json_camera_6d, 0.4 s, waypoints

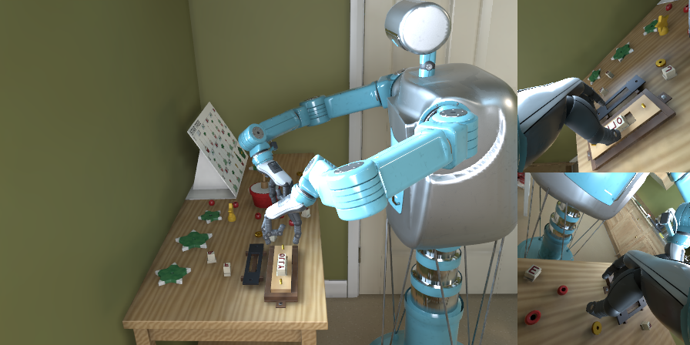R 72 95 1400, 7 92 39, 63 26 -73, 38, tips 15 10 124, 15 83 126, 6 44 74. L 61 177 1206, 6 92 38, 99 -3 -10, 37, tips 15 -11 124, 15 -83 125, 6 -43 74. Base. Camera 729, -7 -92 -38
{"right": {"position": [0.072, 0.095, 1.400], "rotation": [0.770, -0.297, 0.564, 0.634, 0.260, -0.729], "gripper": 0.038, "thumb": [0.015, 0.010, 0.124], "index": [0.015, 0.083, 0.126], "middle": [0.006, 0.044, 0.074]}, "left": {"position": [0.061, 0.177, 1.206], "rotation": [0.080, -0.388, 0.918, 0.995, -0.028, -0.098], "gripper": 0.037, "thumb": [0.015, -0.011, 0.124], "index": [0.015, -0.083, 0.125], "middle": [0.006, -0.043, 0.074]}, "base": [0.000, 0.000, 0.000]}

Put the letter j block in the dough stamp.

{"right": {"position": [0.059, 0.106, 1.381], "rotation": [0.965, -0.157, 0.208, 0.252, 0.358, -0.899], "gripper": 0.037, "thumb": [0.015, 0.010, 0.124], "index": [0.015, 0.082, 0.126], "middle": [0.006, 0.044, 0.074]}, "left": {"position": [0.060, 0.177, 1.206], "rotation": [0.080, -0.388, 0.918, 0.995, -0.028, -0.099], "gripper": 0.037, "thumb": [0.015, -0.011, 0.124], "index": [0.015, -0.084, 0.125], "middle": [0.006, -0.044, 0.074]}, "base": [0.000, 0.000, 0.001]}
